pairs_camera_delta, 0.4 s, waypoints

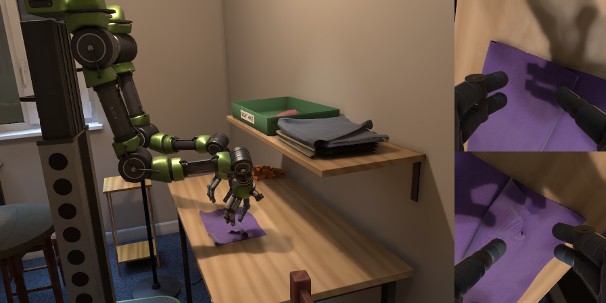R 30 244 1368, -25 95 18, -57 1 -82, 45, tips 0 -32 145, 12 29 147, -12 30 147. L -33 194 1566, -25 95 17, 84 12 53, 44, tips 0 32 146, 12 -29 147, -12 -30 147. Base. Camera 670, -6 -96 -27

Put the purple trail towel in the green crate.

R: position x=+69 y=-11 z=+17 rotation rx=+3.0 ry=+2.8 rz=-10.8 grip=+6 thumb thumb_x=+0 thumb_y=-2 thumb_z=+0 index index_x=+0 index_y=+3 index_z=+0 middle middle_x=+0 middle_y=+3 middle_z=+0 | L: position x=+71 y=-11 z=+16 rotation rx=+3.4 ry=+2.9 rz=-11.1 grip=+6 thumb thumb_x=+0 thumb_y=+2 thumb_z=+0 index index_x=+0 index_y=-4 index_z=+0 middle middle_x=+0 middle_y=-4 middle_z=+0 | base forward=+0 left=+0 turn_left=+0.0
